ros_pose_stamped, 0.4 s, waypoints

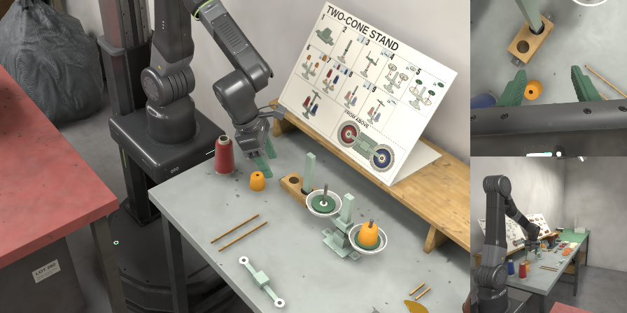R 486 20 926, 31 27 -91, 66 -75 0, 62. Base. Camera 1271 -694 1888, -59 46 -66, 61 79 -1
pose: {position: {x: 0.4862, y: 0.0196, z: 0.9262}, orientation: {x: -0.916, y: -0.343, z: -0.197, w: 0.072}}
gripper: {position: 0.0616}
base: {forward: 0.0000, left: 0.0000, turn_left: 0.000}

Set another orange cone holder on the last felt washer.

pose: {position: {x: 0.4173, y: 0.0162, z: 0.8727}, orientation: {x: -0.905, y: -0.371, z: -0.193, w: 0.080}}
base: {forward: 0.0000, left: 0.0001, turn_left: 0.000}
